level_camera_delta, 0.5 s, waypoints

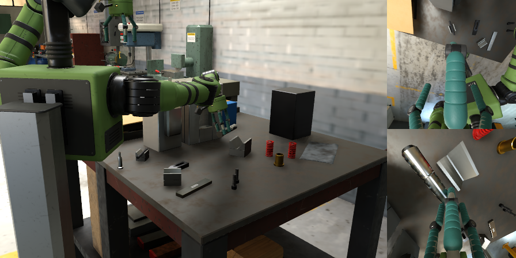R 132 403 1382, 27 95 -14, 81 -30 -51, 38. L -254 35 1248, 0 100 0, 99 0 -14, 102. Camera 1515, 0 28 96, 100 -1 0

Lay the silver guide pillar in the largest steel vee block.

R548495457475490466491 L499500499500500500500
